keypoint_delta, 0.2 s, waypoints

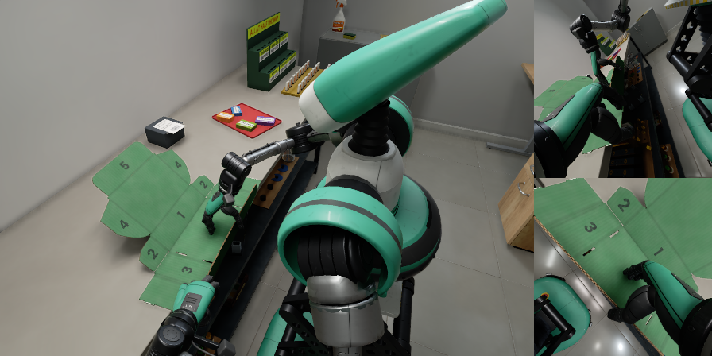R -100 709 631, 34 94 -3, -94 34 3, 81, tips 18 6 125, 21 104 125, 4 101 126, -12 107 121, -28 104 102. L -118 702 378, 5 94 35, -16 35 -92, 45, tips 15 -17 124, 21 -76 126, 4 -77 126, -10 -37 103, -21 -40 99. Base. Camera 1594, 2 63 77, 100 -3 0

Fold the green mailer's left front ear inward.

R495511502514490500506503499t499502500i500503499m500517498l500500500 L502501525502500500502499500t499500501i500500500m500500499r502511485l505512488 B500499500
